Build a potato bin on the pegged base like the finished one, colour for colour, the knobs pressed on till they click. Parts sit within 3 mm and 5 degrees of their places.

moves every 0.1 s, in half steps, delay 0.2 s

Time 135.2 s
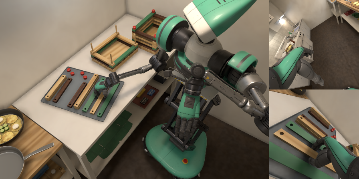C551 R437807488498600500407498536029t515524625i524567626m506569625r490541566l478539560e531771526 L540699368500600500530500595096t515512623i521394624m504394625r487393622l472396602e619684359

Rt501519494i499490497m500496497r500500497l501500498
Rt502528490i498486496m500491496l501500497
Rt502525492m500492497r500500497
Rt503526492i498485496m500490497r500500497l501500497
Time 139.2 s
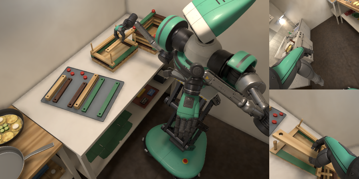C551 R467762580499600501422499563026t516525625i524566625m506567625r490543556l478542551e547767540 L540699368500600500530500595096t515512623i521394624m504394625r487393622l472396602e619684359

Rl502498503
Rl502498503
hold
Rl502498503
hold
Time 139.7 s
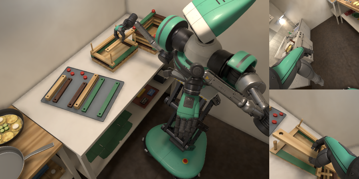C551 R467762580499600501422499563026t516525625i524566625m506566625r490543556l480538557e547767540 L540699368500600500530500595096t515512623i521394624m504394625r487393622l472396602e619684359

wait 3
R510498492
R518500486501502499500
R522502482
R520504483501502499500
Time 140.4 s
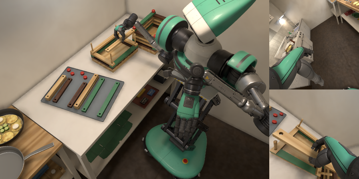C551 R469762579499600501422499563026t516525625i524566625m506566625r490543556l480537558e548768539 L540699368500600500530500595096t515512623i521394624m504394625r487393622l472396602e619684359

R514506488501502499500
R505506494
R500508497
R499508499
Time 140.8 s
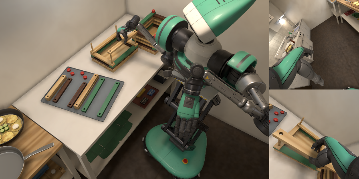C551 R472763576500600502423498564026t516525625i524566625m506566625r490543556l480537558e552768536 L540699368500600500530500595096t515512623i521394624m504394625r487393622l472396602e619684359

R499506501
R500502503
R501502501
R503502500
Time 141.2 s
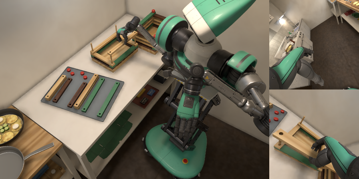C551 R472765576500600502423499564026t516525625i524566625m506566625r490543556l480537558e552769536 L540699368500600500530500595096t515512623i521394624m504394625r487393622l472396602e619684359

R504502498
R503502497
R500502497
R499502499
